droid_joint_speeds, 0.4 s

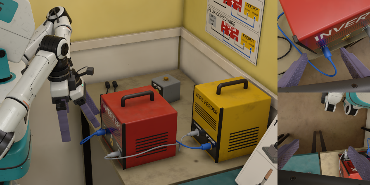R joints 158 59 -108 112 -40 108 -122, 285 -249 328, 4 10 -99, -2 99 10, 128. L joints 125 37 -109 137 -96 74 98, 388 119 116, 44 -2 -90, -4 -100 1, 87. Torso joints 322. Base. Camera 341 -1453 1066, 12 87 -47, 99 -14 0

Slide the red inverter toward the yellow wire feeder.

[0.00, 0.00, 0.00, 0.00, 0.00, 0.00, 0.00, 0.00, -0.14, 0.61, -0.11, -0.17, -0.03, -0.47, -1.66, 0.00, 0.000, 0.000, 0.000, 0.000]
